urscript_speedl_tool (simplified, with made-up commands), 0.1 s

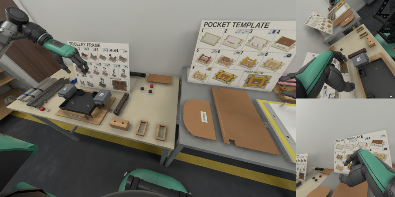R 409 217 223, -76 47 45, 24 -44 87, 17, tips 15 24 124, 15 69 126, 7 43 74, -10 40 66, -21 39 60. L -360 259 416, 0 100 0, -100 0 7, 70, tips 15 -4 124, 24 -89 126, 6 -89 125, -10 -41 66, -22 -39 59. Base. Head 14 40. Camera 1251, -3 76 65, 100 4 0

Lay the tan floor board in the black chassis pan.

right: speedl(in_tool([0.000, 0.000, 0.000, 0.00, 0.00, 0.00]), a=5)
right: rq_move(210)
right: set_thumb([0.000, 0.000, 0.000])
right: set_index([0.000, 0.000, 0.000])
right: set_middle([0.000, 0.000, 0.000])
right: set_ring([0.000, 0.000, 0.000])
right: set_little([0.000, 0.000, 0.000])
left: speedl(in_tool([0.000, 0.000, 0.000, 0.00, 0.00, 0.00]), a=5)
left: rq_move(69)
left: set_thumb([0.000, 0.000, 0.000])
left: set_index([0.000, 0.000, 0.000])
left: set_middle([0.000, 0.000, 0.000])
left: set_ring([0.000, 0.000, 0.000])
left: set_little([0.000, 0.000, 0.000])
set_base([0.000, -0.154, 0.00])
set_head([0.00, 0.00])
